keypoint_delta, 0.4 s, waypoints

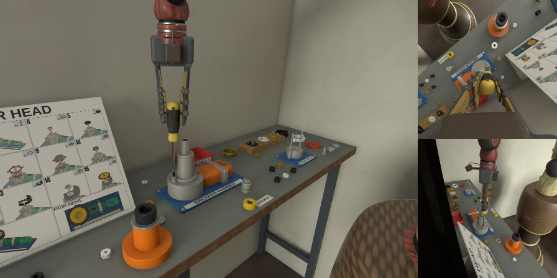R -81 174 610, 0 100 0, -99 0 -15, 31. Camera 411, 1 36 93, 100 -3 0

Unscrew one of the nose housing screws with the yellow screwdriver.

R498498499478499462522499539
